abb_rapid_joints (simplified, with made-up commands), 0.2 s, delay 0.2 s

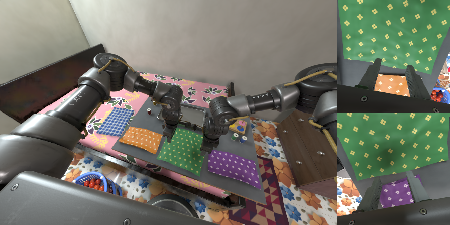R joints 99 12 -120 115 -61 -4 111, 428 -107 826, 0 0 -100, 98 -19 0, 47. L joints 95 9 -113 103 -67 -1 82, 466 77 825, 0 0 -100, -98 19 0, 47. Torso joints 699. Base. Head 12 47. Camera 128 18 1395, 67 14 -73, 21 -98 0
T_ROB_R: MoveAbsJ [98.7,11.9,-119.7,115.0,-61.0,-3.8,110.9], v10, fine, tool0;
T_ROB_R: g_MoveTo 46.9;
T_ROB_L: MoveAbsJ [94.5,9.0,-113.2,103.3,-67.2,-0.8,82.3], v10, fine, tool0;
T_ROB_L: g_MoveTo 46.7;
Set_torso [698.9];
Set_base [0.0,0.0,0.0];
Set_head [12.2,46.8];

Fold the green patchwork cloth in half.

T_ROB_R: MoveAbsJ [94.6,10.8,-121.2,112.1,-59.9,-6.8,108.1], v150, fine, tool0;
T_ROB_L: MoveAbsJ [90.9,9.5,-114.8,102.5,-65.8,-4.5,82.0], v150, fine, tool0;
